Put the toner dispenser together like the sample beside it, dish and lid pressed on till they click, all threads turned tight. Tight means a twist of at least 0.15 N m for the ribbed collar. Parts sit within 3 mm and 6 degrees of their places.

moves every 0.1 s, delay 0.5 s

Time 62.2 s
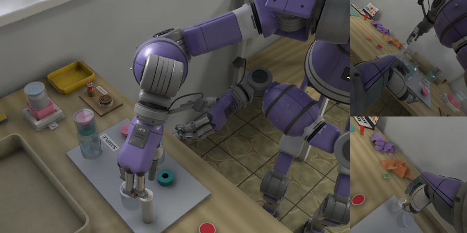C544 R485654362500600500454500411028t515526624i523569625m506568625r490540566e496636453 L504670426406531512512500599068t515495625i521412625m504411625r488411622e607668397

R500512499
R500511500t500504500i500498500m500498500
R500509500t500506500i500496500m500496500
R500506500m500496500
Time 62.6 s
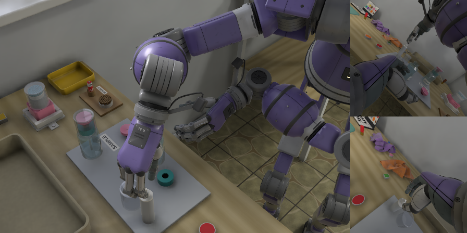C544 R485655362500600500454500411028t515526624i523569625m506568625r490540566e496636453 L504670425406531512512499599068t515494625i521412625m504411625r488411622e607669397

Rt500505500i500496500m500496500
R500501500t500505500i500496500m500496500
Ri500496500m500496500
Rt500505500i500496500m500496500
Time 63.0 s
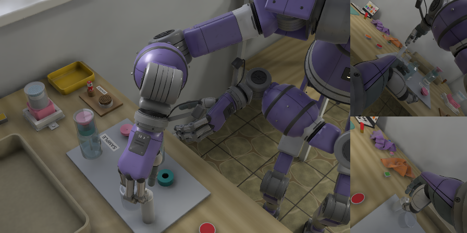C544 R485659362500600500454500411023t515529625i523567625m506567625r490540566e497638454 L504670425406531512512499599068t515495625i521412625m504411625r488411622e607668397

Rt500500499i500496500m500496500
Ri500496500m500498500
R500498500t500499499i500496500m500501500
R500486500i500496500m500501500
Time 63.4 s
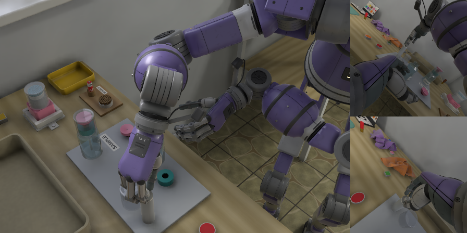C544 R485660362500600500454500411013t515534625i523562625m506562625r490540566e497638454 L504670425406531512512499599068t515495625i521412625m504411625r488411622e607668397

R500472500t500499500i500495500
R500461500i500495500
R500456501t500503499i500499499m500498499
R500463505t501509498i499498498m500495498r500500497
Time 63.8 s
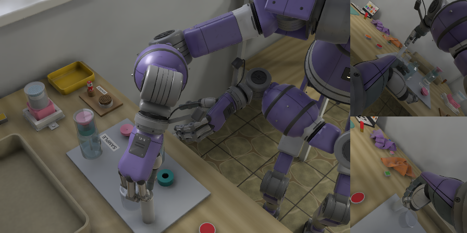C544 R485660362500600500454500411011t515533624i524557625m506560625r490540566e497638454 L504670425406531512512499599068t515495625i521412625m504411625r488411622e607668397

R500473513t501511497i499498498m500494498
R500482528t500501501i500498501m500497501r500500501
R500486543t499499502m500498502
R500490552m500497501
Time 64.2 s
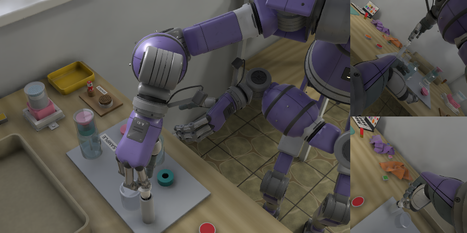C544 R485645362500600500454500411009t515533624i524552625m506560625r490540566e496633450 L504670425406531512512499599068t515495625i521412625m504411625r488411622e607668397

R501493551t500503501m500495500
R501496542t500505500
R500498532t500503499i500498499m500499499e505469548
R500500527501499499500t501509497i499496498m499496498r500500498
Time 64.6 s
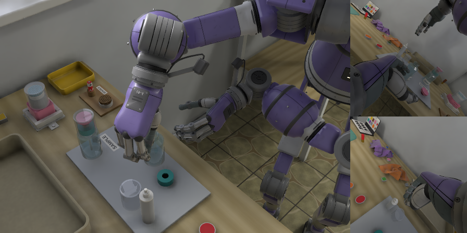C544 R485635374500600500454499411000t515538624i523552625m507556625r490540566e494629458 L504670425406531512512499599068t515494625i521412625m504411625r488411622e607669397

R501499525t501513495i498493498m499494497r500500497e517433549
R502500524t501507498i499497499m500497499r500500497e524430542
R501502525t501503499i500498499m500499500r500500497
R499505518r500500497
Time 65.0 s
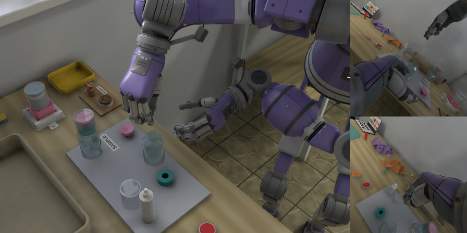C544 R486633392500600500454499411000t515541625i524551625m507551625r490540566e495619481 L504670425406531512513499599068t515495625i521412625m504411625r488411622e607668397

R499505509t501504499
R499504503r500501498
Rr500501499
Rt501504498i500502500r500501500
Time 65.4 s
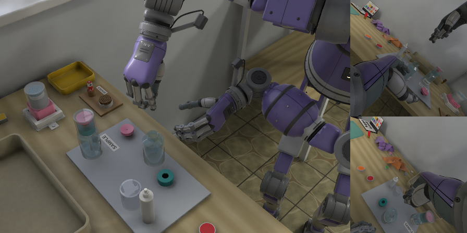C544 R487634402500600500455500411000t514541624i523548625m506550625r490540563e504593499 L504670425406531512512499599068t515495625i521412625m504411625r488411622e607668397

Rr500500501
Rm500498499r500500502
R500500499t501505499r500500501 L501499500
R500503488500496500500t501501500i501505501m500503500r500500501 L507496499e506506501
